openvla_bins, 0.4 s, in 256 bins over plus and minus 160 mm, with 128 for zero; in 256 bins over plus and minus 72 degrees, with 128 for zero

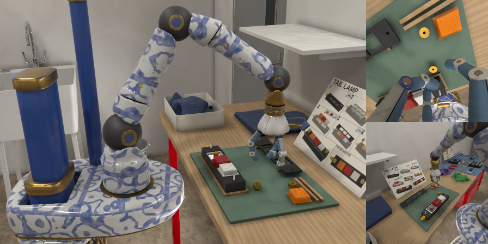R 272 111 1235, 2 93 37, -69 28 -67, 54, tips 0 15 128, 39 23 146, -39 23 146. Base. Camera 676, -3 -93 -36

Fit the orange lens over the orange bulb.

185 153 93 130 179 148 96 128 128 126 128 128 128 128 128 128 128 128 128
